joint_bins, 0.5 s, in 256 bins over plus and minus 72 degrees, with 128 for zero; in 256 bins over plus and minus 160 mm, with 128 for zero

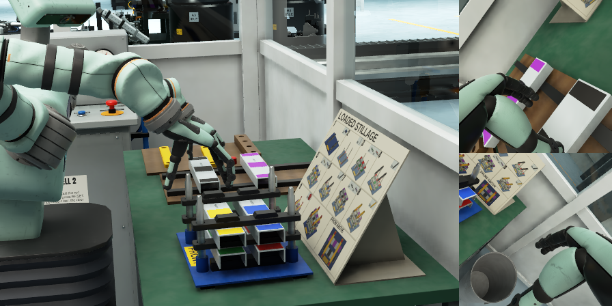R joints 63 146 -59 129 134 -47 17, 334 -445 280, -1 0 -100, 100 0 -1, 81, tips 13 -10 103, 18 89 104, 3 90 105. L joints 28 99 -33 123 79 -48 53, 449 362 104, 1 0 -100, -98 18 -1, 63, tips 13 -1 104, 18 -77 106, 3 -77 105. Torso joints 226. Base. Camera 197 -1641 648, 15 95 -26, 99 -17 -3

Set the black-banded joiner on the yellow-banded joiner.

128 128 128 128 128 128 128 255 128 128 128 128 128 128 128 128 128 119 134 127 121 120 137 139 199 128 128 128 128 128 128 128 128 128 128 128 128 128
